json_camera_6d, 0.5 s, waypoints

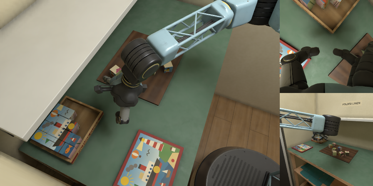R -85 55 730, -32 51 80, -20 -86 47, 39, tips 0 -32 157, 30 125 157, 0 30 160, -30 124 157. Camera 738, 1 -54 -84
{"arm": {"position": [-0.085, 0.055, 0.730], "rotation": [-0.926, 0.006, -0.377, -0.198, -0.858, 0.474], "gripper": 0.039, "thumb": [0.000, -0.032, 0.157], "index": [0.030, 0.125, 0.157], "middle": [0.000, 0.030, 0.160], "ring": [-0.030, 0.124, 0.157]}}

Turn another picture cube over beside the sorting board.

{"arm": {"position": [0.013, -0.028, 0.780], "rotation": [-0.651, 0.551, -0.522, -0.746, -0.592, 0.306], "gripper": 0.039, "thumb": [0.000, -0.032, 0.157], "index": [0.030, 0.125, 0.157], "middle": [0.000, 0.030, 0.160], "ring": [-0.030, 0.124, 0.156]}}
